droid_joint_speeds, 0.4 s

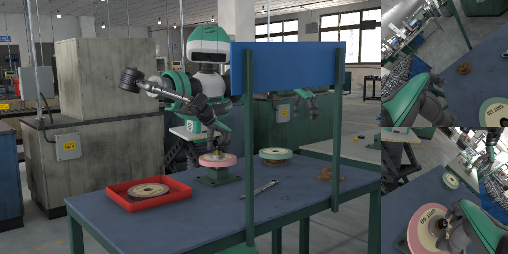R joints -43 115 40 102 140 -62 -80, 447 -253 124, 0 -1 -100, -6 100 -1, 16, tips 17 25 106, 17 68 108, 7 43 74, -10 40 66, -22 40 59. L joints 102 64 -81 123 66 -80 60, 502 192 218, 1 -1 -100, -100 0 -1, 78, tips 15 0 124, 24 -93 126, 6 -94 126, -10 -40 66, -21 -39 59. Torso joints 222. Base. Camera 1604 -1161 475, -82 55 -17, 56 82 -4

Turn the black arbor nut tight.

[-0.44, 0.70, 0.32, -0.61, 0.00, -1.13, -1.70, 0.83, 0.000, 0.000, 0.000, 0.000, 0.000, 0.000, 0.000, 0.000, 0.000, 0.000, 0.000, 0.000, 0.000, 0.000, 0.000, 0.00, 0.00, 0.00, 0.00, 0.00, 0.00, 0.00, 0.19, 0.000, 0.000, 0.000, 0.000, 0.000, 0.000, 0.000, 0.000, 0.000, 0.000, 0.000, 0.000, 0.000, 0.000, 0.000, 0.000, 0.000, 0.000, 0.000]
